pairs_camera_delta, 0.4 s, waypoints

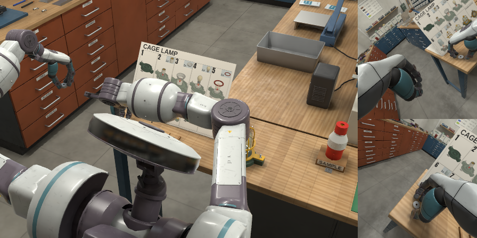R -231 9 1643, -6 79 62, 30 -57 76, 34, tips 22 31 153, 34 85 155, 9 86 154. L -468 -147 1642, 0 80 60, -68 44 -58, 16, tips 21 -40 153, 34 -75 154, 9 -77 154. Base. Camera 1021, -1 -80 -60

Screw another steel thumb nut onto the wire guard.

R: position x=+0 y=+3 z=+2 rotation rx=+0.0 ry=-0.2 rz=-0.3 grip=-1 thumb thumb_x=+0 thumb_y=-1 thumb_z=+0 index index_x=+0 index_y=-1 index_z=+0 middle middle_x=+0 middle_y=+0 middle_z=+0 | L: position x=+0 y=+0 z=+0 grip=-15 thumb thumb_x=+1 thumb_y=-5 thumb_z=-1 index index_x=-1 index_y=+2 index_z=+0 middle middle_x=+0 middle_y=+2 middle_z=-1 | base forward=+0 left=+0 turn_left=+0.0
